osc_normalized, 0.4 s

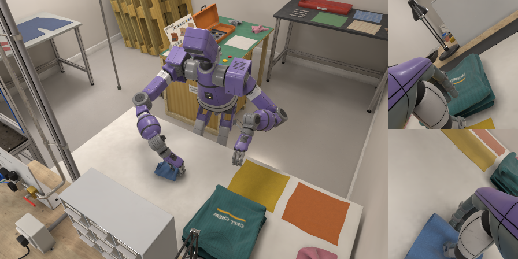R 533 3 815, 1 -7 -100, -9 99 -7, 22, tips 15 30 123, 21 66 124, 4 68 124, -12 66 121. L 470 317 962, 34 0 -94, -94 1 -34, 34, tips 14 -23 124, 21 -72 126, 4 -71 126, -13 -72 122. Base. Camera 1461 535 2067, -68 -31 -67, -40 92 -2

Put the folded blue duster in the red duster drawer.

[0.000, -0.024, -0.001, 0.000, 0.000, 0.000, 1.00, 0.003, 0.040, -0.007, 0.000, -0.024, -0.002, 0.000, -0.028, -0.001, 0.000, -0.020, 0.000, 0.000, 0.000, 0.000, 0.000, 0.000, 0.000, 0.30, 0.000, 0.000, 0.000, 0.000, 0.000, 0.000, 0.000, 0.000, 0.000, 0.000, 0.000, 0.000, 0.000, 0.000, 0.000]
